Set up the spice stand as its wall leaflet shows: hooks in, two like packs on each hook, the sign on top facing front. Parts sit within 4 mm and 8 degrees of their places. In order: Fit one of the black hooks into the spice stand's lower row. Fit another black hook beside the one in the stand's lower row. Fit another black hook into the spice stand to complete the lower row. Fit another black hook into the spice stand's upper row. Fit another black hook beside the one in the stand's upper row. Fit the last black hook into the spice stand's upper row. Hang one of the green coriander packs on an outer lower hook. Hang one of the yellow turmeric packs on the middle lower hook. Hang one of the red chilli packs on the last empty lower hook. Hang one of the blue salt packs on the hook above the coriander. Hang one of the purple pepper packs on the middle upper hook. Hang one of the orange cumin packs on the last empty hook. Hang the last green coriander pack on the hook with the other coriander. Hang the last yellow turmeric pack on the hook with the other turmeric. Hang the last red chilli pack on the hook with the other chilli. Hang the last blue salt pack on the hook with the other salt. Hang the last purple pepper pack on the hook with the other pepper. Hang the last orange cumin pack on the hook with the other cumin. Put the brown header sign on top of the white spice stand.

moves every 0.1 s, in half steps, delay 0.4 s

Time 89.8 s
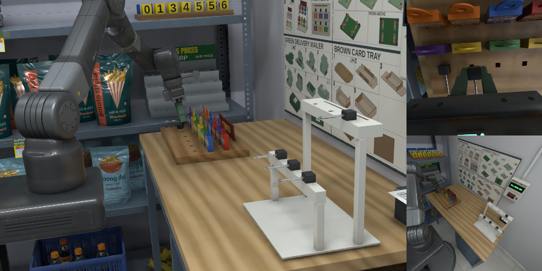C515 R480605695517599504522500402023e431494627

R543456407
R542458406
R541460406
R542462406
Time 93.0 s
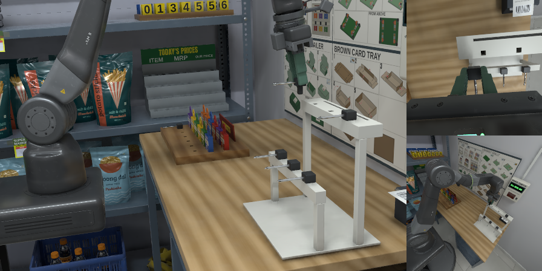C515 R558549531517598504520500402023e459470548

R507512481
hold
hold
hold
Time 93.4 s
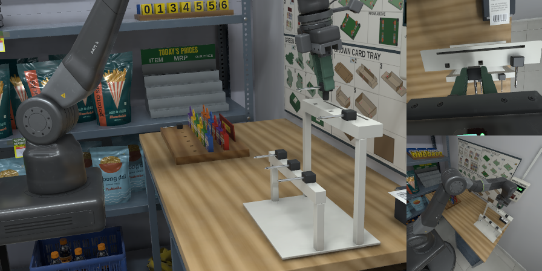C515 R567550512517599504520500402023e470478539

hold
R497498503
R495498504
R495498504
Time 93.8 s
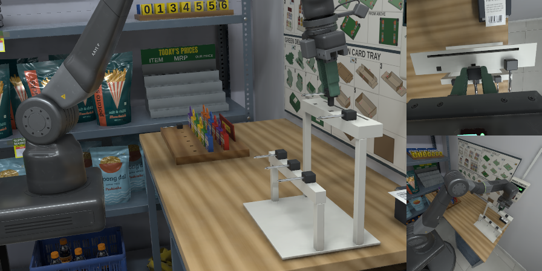C515 R568551510517598503520500402023e471479538

hold
hold
R499506503
R502516504
R502522504
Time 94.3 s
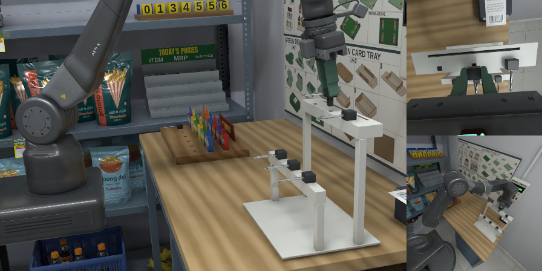C515 R568551510517598503520500402023e471479538

R499524503
R496524502502500499500
R496524502
R496514502
R498502501
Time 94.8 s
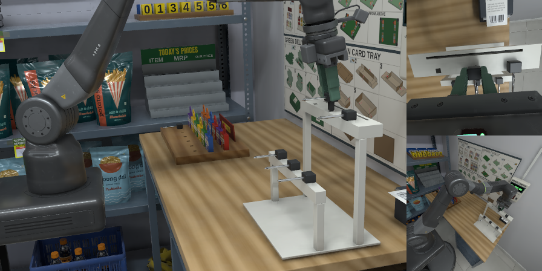C515 R569555510517598503520500402023e472480538

hold
hold
R498502501500500500519
hold
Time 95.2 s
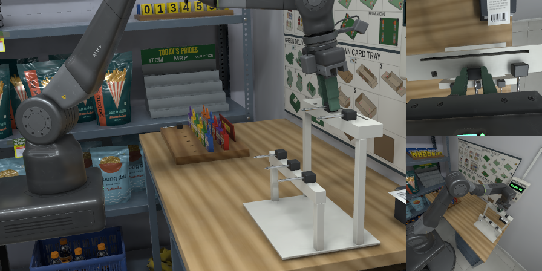C515 R568559510517598504520501402023e473480538

hold
hold
hold
hold
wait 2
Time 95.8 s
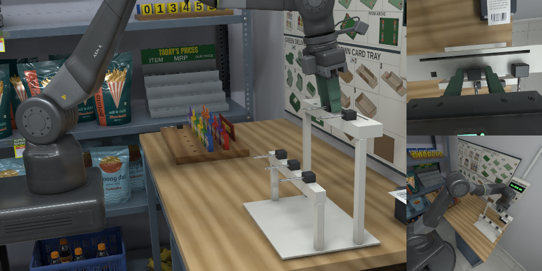C515 R569560510517598504520501402042e473481538

R496480502
R497462503
R492458512
R487466524
R475472551
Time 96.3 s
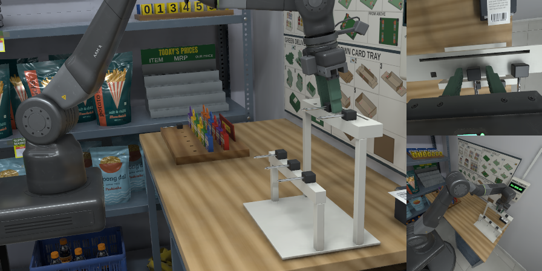C515 R569560510517598504520501402042e473481538

R463478577
R455486593
R453496599
R453502599
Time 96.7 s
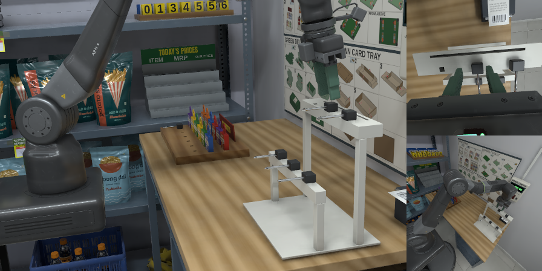C515 R567552513517598504520501402042e470478539

R453506599
R451510600
R451512600
R453512599
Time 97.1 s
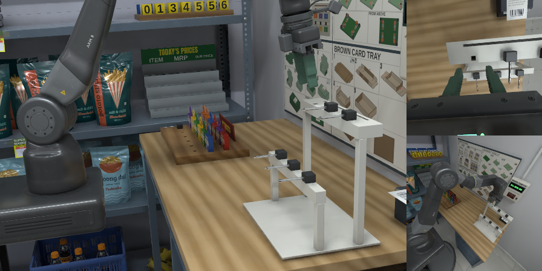C515 R559550531518598504520501402042e460471548

R453514599
R453516599
R453516599
R452518597
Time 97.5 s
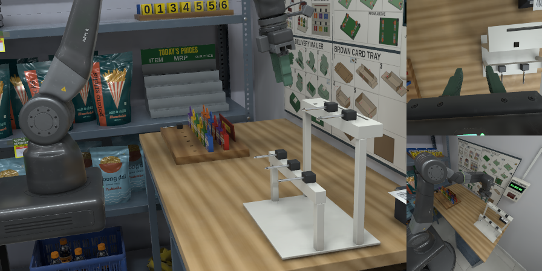C515 R549552553518598504519500402042e450466555

R454520596
R454520596
R454520596
R454520596
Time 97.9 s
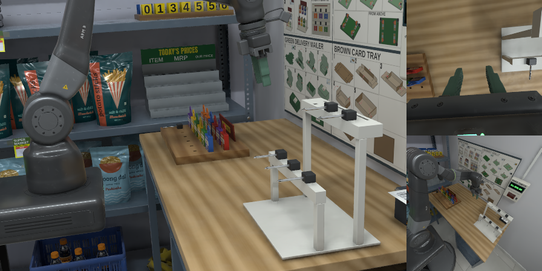C515 R539556575517598504519500402042e443463562

R454522596
R453524594
R453524594
R454526596
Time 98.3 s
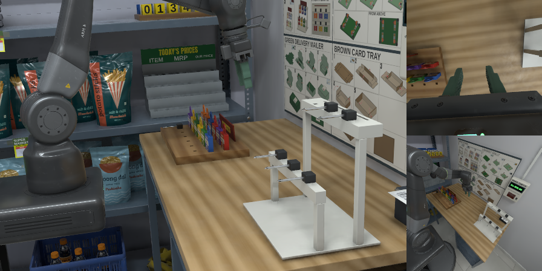C515 R529560596517598504519500402042e439463569

R454526596
R455526593
R455528593
R455528593
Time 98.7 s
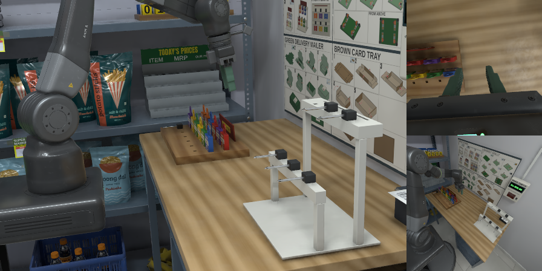C515 R519566618518598504519500402042e437464577

R455528593
R454530592
R454530592500500500500
R457532593
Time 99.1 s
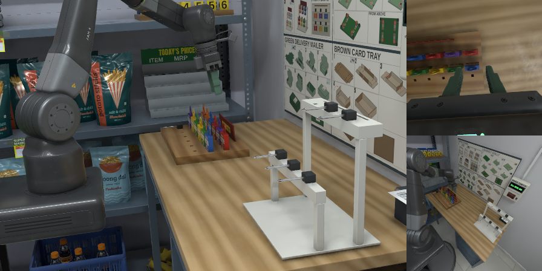C515 R509572639517598504519500402042e437468588

R457534593
R456534591
R455534589
R457538588
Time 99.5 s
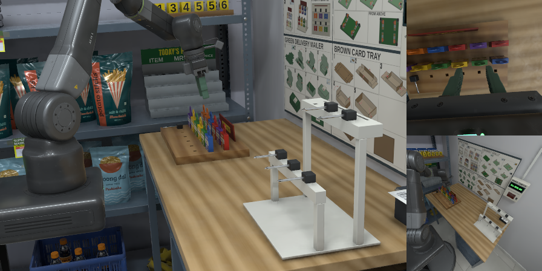C515 R500579660517598503519500402042e435473600

R458540590
R457544588
R458546585
R463552581
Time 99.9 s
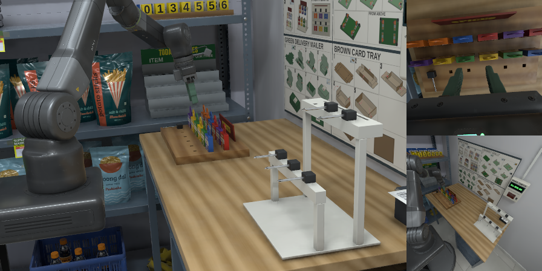C515 R490587681517598503519500402042e434482614

R465558573
R475554551
R484542527
R493520510
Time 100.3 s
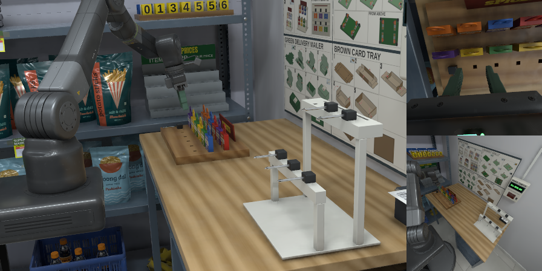C515 R481597701517598503519500402042e431495628

hold
hold
hold
hold
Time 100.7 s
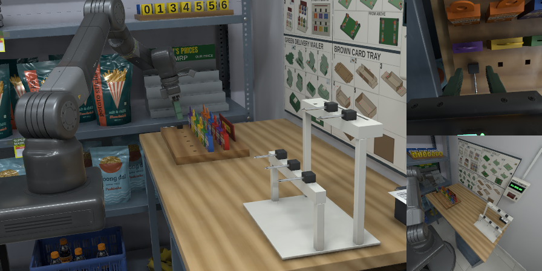C515 R476609713517598503519500402042e429507638

hold
R500498496
R499498494
hold
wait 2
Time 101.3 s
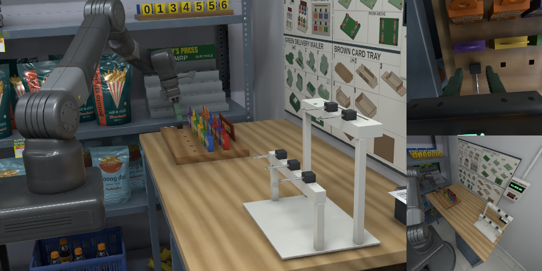C515 R475609713517598504519500402042e429507638

R499514498
R499528498
R499532498
R499526498
R499514498
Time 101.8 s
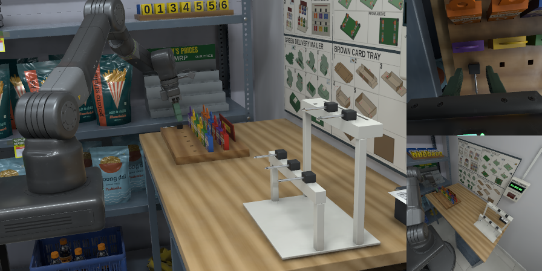C515 R475609713517598504519500402042e429507638

R499504498
hold
R499498498500500500460
R499498498500500500460
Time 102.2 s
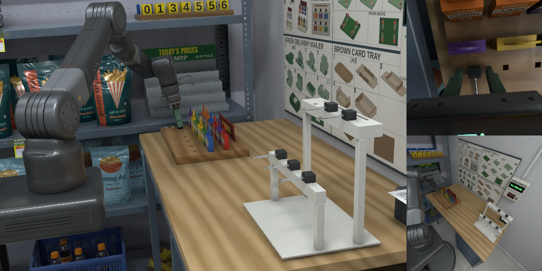C515 R476616713517598504519500402042e429510640

R499498498500500500460
hold
hold
R499498498500500500476
hold
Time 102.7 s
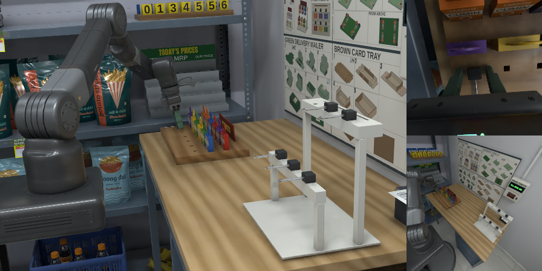C515 R476616713517598503519500402042e429511640

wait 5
R498478496
R498460496
R500454496
R502456490
R511448471
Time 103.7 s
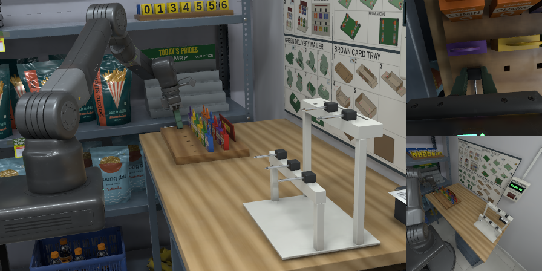C515 R476616713517598503519500402023e429511640

R523440450
R532438430
R537444419
R539448414
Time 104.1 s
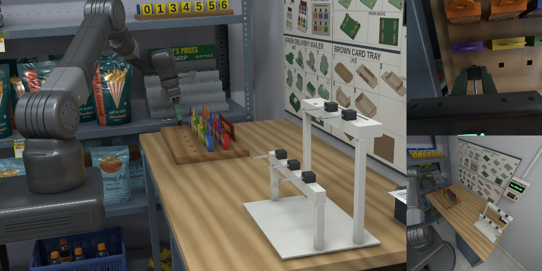C515 R476608712517598503519500402023e429506637

R541452413
R542456410
R543458407
R543460407
